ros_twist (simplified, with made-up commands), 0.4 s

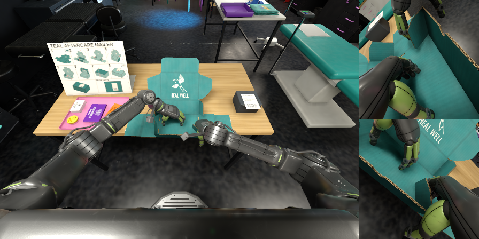R 420 -97 839, 0 0 -100, 99 11 0, 77, tips 15 1 124, 21 93 125, 4 93 126, -13 93 122, -28 95 107. L 505 36 816, 1 -1 -100, -3 100 -1, 81, tips 14 2 124, 21 -94 125, 4 -92 124, -13 -95 122, -28 -96 107. Base. Head 0 54. Camera 95 -1 1431, 58 0 -81, 0 -100 0

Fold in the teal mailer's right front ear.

right_twist: {linear: {x: -0.053, y: 0.051, z: -0.015}, angular: {x: 0.01, y: -0.01, z: -0.22}}
right_gripper: {position: 0.076}
right_thumb: {thumb_x: 0.000, thumb_y: 0.000, thumb_z: 0.000}
right_index: {index_x: 0.003, index_y: 0.000, index_z: 0.002}
right_middle: {middle_x: 0.000, middle_y: 0.000, middle_z: 0.000}
right_ring: {ring_x: 0.000, ring_y: 0.000, ring_z: 0.000}
right_little: {little_x: 0.000, little_y: 0.000, little_z: 0.000}
left_twist: {linear: {x: 0.000, y: 0.001, z: 0.000}, angular: {x: 0.00, y: 0.00, z: 0.00}}
left_gripper: {position: 0.079}
left_thumb: {thumb_x: 0.000, thumb_y: 0.000, thumb_z: 0.000}
left_index: {index_x: 0.000, index_y: 0.000, index_z: 0.000}
left_middle: {middle_x: 0.000, middle_y: 0.000, middle_z: 0.000}
left_ring: {ring_x: 0.000, ring_y: 0.000, ring_z: 0.000}
left_little: {little_x: 0.000, little_y: 0.000, little_z: 0.000}
cmd_vel: {linear: {x: 0.000, y: 0.000}, angular: {z: 0.000}}
head: {pan: 0.00, tilt: 0.00}
